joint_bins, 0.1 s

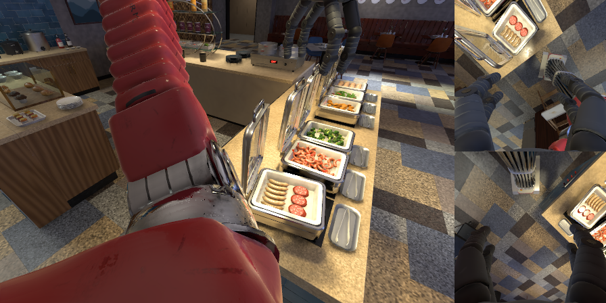R joints 128 4 -91 79 128 -98 -12, 393 74 710, 0 0 -100, 0 100 0, 126, tips 18 -74 147, 18 74 147, -18 74 147, -18 -74 147. L joints 20 129 4 105 -48 103 -69, 282 466 744, 0 2 -100, 13 -99 -2, 99, tips 18 58 147, 18 -57 147, -18 -57 147, -18 57 147. Torso joints 696. Camera 30 87 835, 17 78 -60, 98 -21 0

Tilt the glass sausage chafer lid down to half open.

128 127 128 126 128 128 128 255 128 128 128 128 128 128 128 128 128 128 128 128 131 124 117 122 119 127 126 171 128 126 128 128 131 128 128 131 128 128 125 128 128
